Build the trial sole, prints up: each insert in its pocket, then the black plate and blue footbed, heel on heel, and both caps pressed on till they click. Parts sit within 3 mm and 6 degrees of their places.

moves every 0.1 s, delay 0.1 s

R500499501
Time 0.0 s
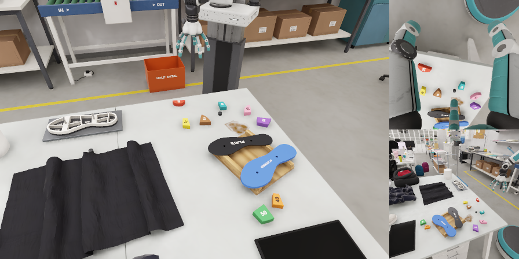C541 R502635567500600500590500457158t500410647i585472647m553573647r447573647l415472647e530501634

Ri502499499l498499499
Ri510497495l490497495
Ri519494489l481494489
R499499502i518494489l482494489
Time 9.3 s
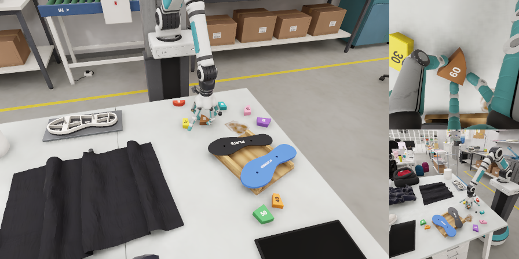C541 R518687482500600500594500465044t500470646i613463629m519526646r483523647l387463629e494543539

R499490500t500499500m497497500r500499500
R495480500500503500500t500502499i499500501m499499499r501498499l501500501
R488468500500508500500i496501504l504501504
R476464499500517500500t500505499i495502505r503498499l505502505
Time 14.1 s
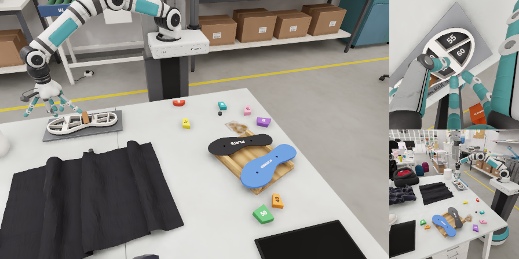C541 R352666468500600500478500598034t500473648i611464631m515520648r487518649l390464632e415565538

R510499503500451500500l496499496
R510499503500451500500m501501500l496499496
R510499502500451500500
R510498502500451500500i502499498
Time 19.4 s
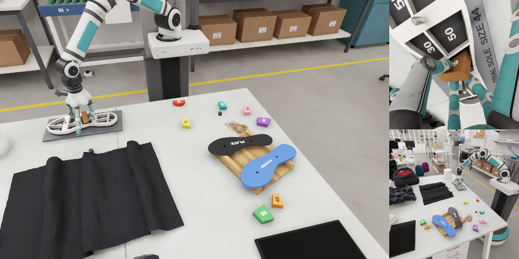C541 R379678472500600500592500540024t500480647i612463630m512517647r489516647l391465633e426554538

R507465503500501500500i495502504m498497498l501500501
R519466505500506500500i494502505r502495498l499500499
R533473508500511500500
R550484512500516500500
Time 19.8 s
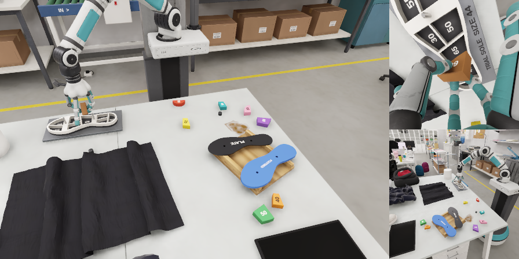C541 R382665472500600500593500536023t500481647i605466636m512517647r489516647l396466637e430546542

R563494515500521500500i499500501m498496498l502501502
R570500516500523500500l504501503
R572504517500524500500i501500499
R570513517500523499500i502500499l501500500
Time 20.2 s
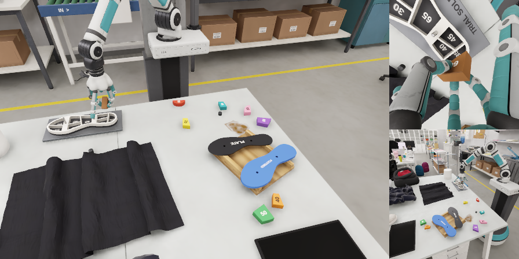C541 R408662478499600500600501508023t500481647i602467638m512517646r489516647l397467637e443534548

R565524516500522499500r503494497l500500499
R552533513500518499500l501500500
R538536509500513499500l504501502
R521529506500508499500
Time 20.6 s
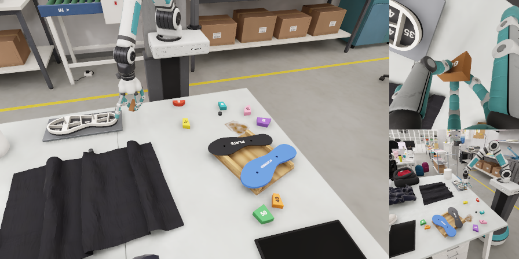C541 R436672484499600500597501476023t500481647i602467638m512517646r489516647l399467638e454532548

R509517503
R502507502
hold
hold
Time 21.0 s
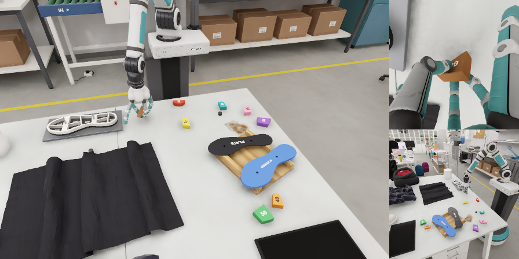C541 R442681486500600500595500469023t500481647i602467638m512517646r489516647l402468640e455535543

hold
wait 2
R499500500
hold
R499499501
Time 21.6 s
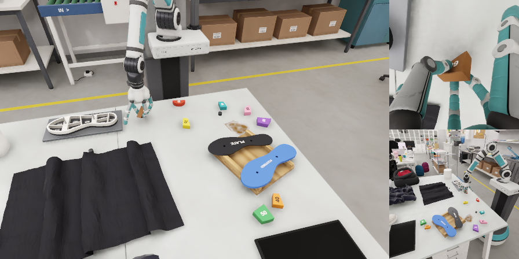C541 R441681485500600500595500469023t500481647i602467638m512517646r489516647l402468640e455535543

hold
hold
R500504501
R500508501
R500509500
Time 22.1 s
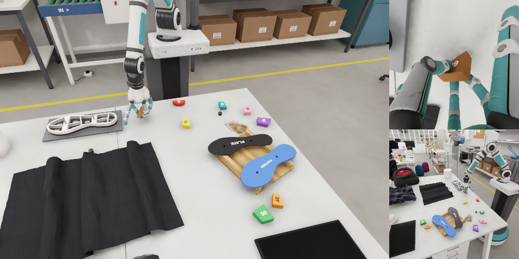C541 R441682486500600500595500469023t500481647i602467638m512517646r489516647l402468640e455536543

R499508500
R500506501
R500504501
hold
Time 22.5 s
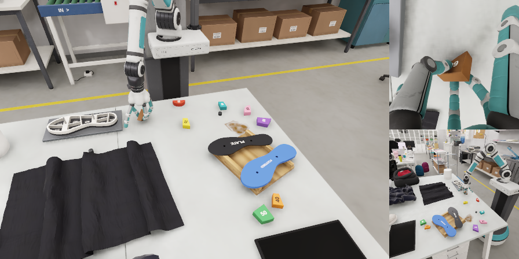C541 R441686485500600500595500469023t500481647i602467638m512516646r489516647l402468640e454538540

R500501501m500496499r502494497
hold
hold
R500499501
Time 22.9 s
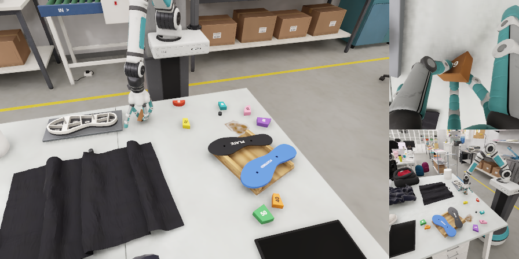C541 R441686485500600500595500469023t500481647i602467638m512516646r489516647l402468640e454538540

hold
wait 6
Rm499497499
R500501501500501500500t500503499i501500499m499499500r501497499
Rt500499500i501500500m501500500r500501500
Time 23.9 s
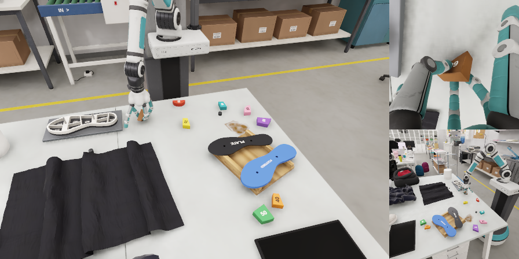C541 R441686485500600500595500469023t500481647i602467638m512516646r489516647l402468640e454538540

R500501502
R500501502t500499500m501501500r499501500
Rt500499500m501501500
Rt500498500i499500501m502502500r498501500
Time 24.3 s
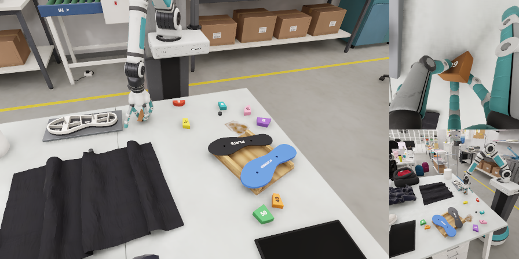C541 R441686486500600500595500469026t500479648i602467638m512517646r489517647l402468640e454538540

Rt500494499i500500501m504505500r497504499l498499499
R499498501t500492499i505498496m505507500r495506499l492497495
R500495501t500490499i506497495m506509500r494508499l489496492
R500492501t500490500i508497493m507510500r493509500l489497492
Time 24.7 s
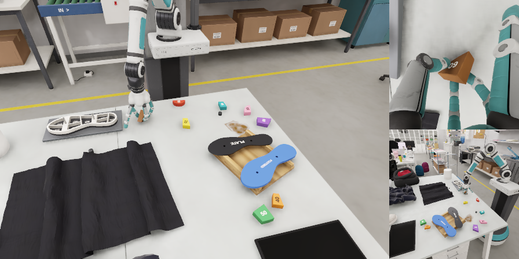C541 R441686486500600500595500469035t500474647i603467638m516521646r486520647l400467639e454538540

R500490500t500489500i507498494m507510500r493510500l492498493
R500490501t500489500i504499496m507510500r493510500l495499496
R500492501t500491500i504499496m506508500r494508500l497499497
R500494500m503504500
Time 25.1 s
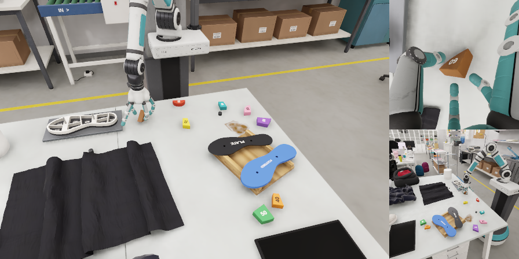C541 R441683486500600500595500468061t500461647i610465632m523532646r478531646l389464631e455536542

Ri502499498
hold
hold
R506500504
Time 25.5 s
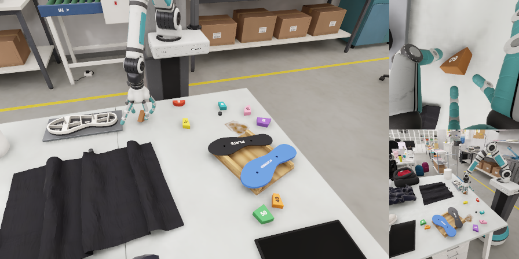C541 R441681485500600500595500469072t500456647i613464629m526536646r474536646l387463629e455536543

R512500506
R513500503
R511499500
R508498498
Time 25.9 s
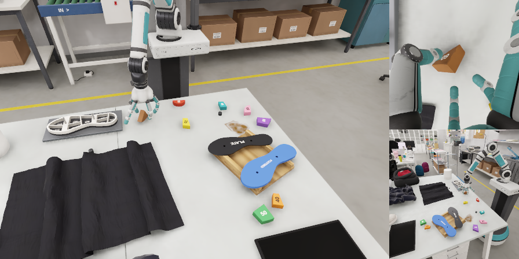C541 R446681487500600500595500468072t500456647i613463629m526536646r474536646l387463629e457535543

R507497498
R506496498
R506495499
R506496499
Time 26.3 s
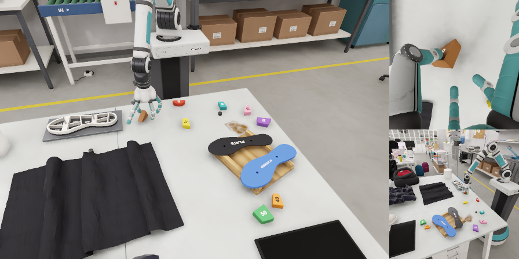C541 R449680485500600500595500468072t500456647i613463629m526536646r474536646l387463629e459535543

R507496499
R507497498
R506497498
R506498499
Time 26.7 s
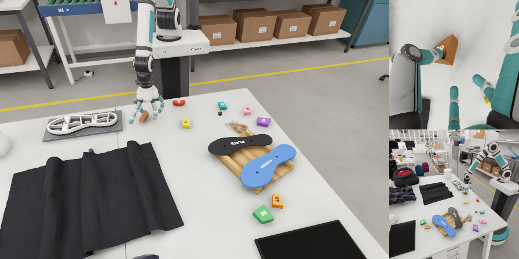C541 R452679484500600500595500469072t500456647i613463629m526536646r474536646l387463629e460534544

R507498499
R507499498
R507499498
R507500499
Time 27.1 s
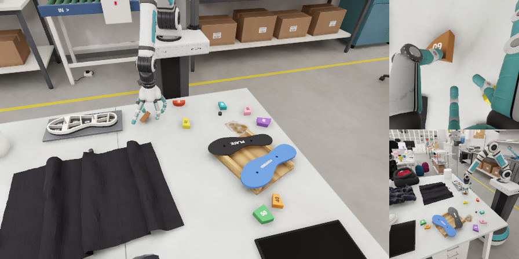C541 R455679483500600500595500469072t500456647i613463629m526536646r474536646l387463629e462534543

R506499499500502500500
R503495499500506500500
R499490500500512500500
R496490502500523500500
